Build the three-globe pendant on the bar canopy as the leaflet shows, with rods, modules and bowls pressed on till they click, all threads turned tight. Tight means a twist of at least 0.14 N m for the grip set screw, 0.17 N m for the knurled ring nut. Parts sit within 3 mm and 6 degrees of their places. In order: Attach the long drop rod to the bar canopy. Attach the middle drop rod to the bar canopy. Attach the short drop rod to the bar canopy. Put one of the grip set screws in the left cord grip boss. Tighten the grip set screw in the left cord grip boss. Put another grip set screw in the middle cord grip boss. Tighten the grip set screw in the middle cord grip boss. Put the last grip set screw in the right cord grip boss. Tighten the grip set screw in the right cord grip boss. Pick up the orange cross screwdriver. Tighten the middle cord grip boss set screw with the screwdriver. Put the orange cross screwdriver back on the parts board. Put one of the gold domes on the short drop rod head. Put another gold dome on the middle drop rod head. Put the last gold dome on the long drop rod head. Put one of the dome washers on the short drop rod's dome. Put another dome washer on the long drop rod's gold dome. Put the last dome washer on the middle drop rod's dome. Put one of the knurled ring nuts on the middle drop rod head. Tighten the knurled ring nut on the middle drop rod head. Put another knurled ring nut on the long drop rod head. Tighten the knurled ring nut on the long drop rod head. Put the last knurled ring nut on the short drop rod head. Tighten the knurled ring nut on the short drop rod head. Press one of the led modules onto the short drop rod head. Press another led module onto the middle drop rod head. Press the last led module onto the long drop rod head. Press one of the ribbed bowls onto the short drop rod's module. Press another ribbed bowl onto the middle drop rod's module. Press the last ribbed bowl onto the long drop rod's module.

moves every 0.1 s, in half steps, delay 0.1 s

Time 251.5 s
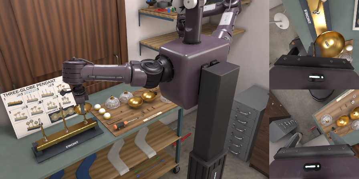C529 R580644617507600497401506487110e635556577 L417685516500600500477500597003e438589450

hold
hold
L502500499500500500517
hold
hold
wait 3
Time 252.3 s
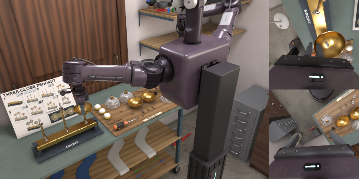C529 R580644617507600497401506487110e635556577 L417685517500600500477500597020e438590450

hold
hold
L502476496e501488502
L504456499500500500516e503480501
L523452514500506500500
L546458530500512500500
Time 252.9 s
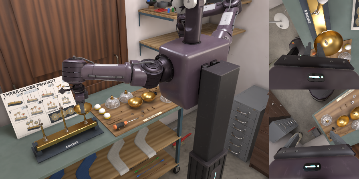C529 R580644617507600497401506487110e635556577 L418681517500600500477500597020e438587449

L566482546500518500500
L577512555500522500500
L578532557500524500500
L575542553500522500500e502500568
L569554548500520500500
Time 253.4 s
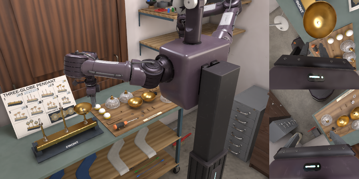C529 R580644617507600497401506487110e635556577 L437681531500600500496500600036e438586464

L558560538500516500500
L537556524502510499500
L515546509
L504526499
hold
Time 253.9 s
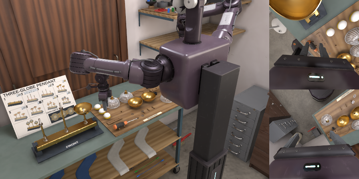C529 R581644618506600496401506487110e636556577 L448695539500600500507500600036e439590474

hold
hold
B501500499
B506501489
B515502472
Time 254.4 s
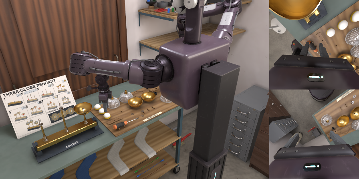C529 R581644617506600497401506487110e636556577 L448695540500600500507500600036e438591476

B523503457
B527502451
B525502455
B517502469
B506501487
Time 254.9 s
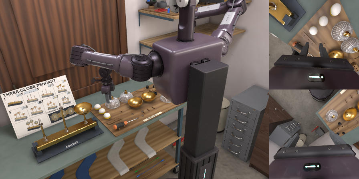C529 R593644624506600495400506502110e642555576 L450696566501600500522500598036e433591503

hold
hold
hold
hold
hold
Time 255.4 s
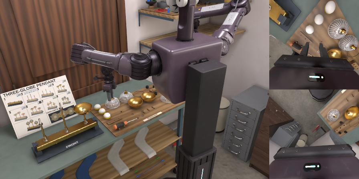C529 R596643622506600496400506504110e643556574 L452695568500600501524499597036e432591506

hold
hold
hold
hold
L520508509500506500500
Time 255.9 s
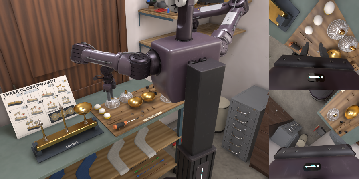C529 R596644623506600495400506504110e644556574 L452695569500600500524500597036e432591506

L543520522500512500500
L564530532500516500500
L577534538500520500500
L587536539501522502500
L586536537501522502500e554520575
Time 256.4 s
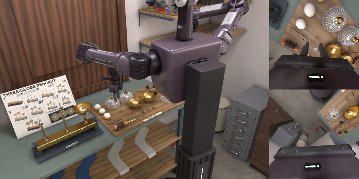C529 R596644624506600495400506504110e643556575 L467703577500600500537500593036e440596522

L576532532500520500500
L564526528502518499500
L545518521502512499500
L527512511500508500500
L511506502
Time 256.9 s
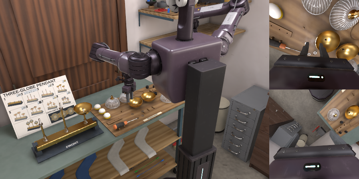C529 R596644623506600495400506504110e643556574 L484710585500600500551500586036e450600533

hold
L499498498
hold
hold
hold
hold
